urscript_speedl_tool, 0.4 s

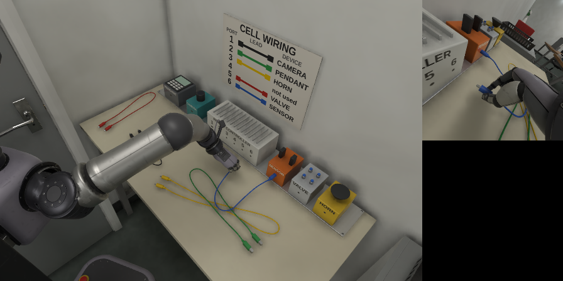R 81 848 671, 25 94 23, 67 0 -74, 2, tips 13 29 105, 13 50 106, 6 38 53, -9 36 47. Base. Camera 905, 0 72 69, 100 1 0

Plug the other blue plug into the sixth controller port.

speedl(in_tool([0.008, 0.001, 0.015, 0.00, -0.01, 0.00]), a=5)
rq_move(255)
set_thumb([-0.002, -0.011, 0.005])
set_index([-0.003, 0.012, 0.005])
set_middle([0.000, 0.000, 0.000])
set_ring([0.000, 0.000, 0.000])
set_base([0.000, 0.000, 0.000])
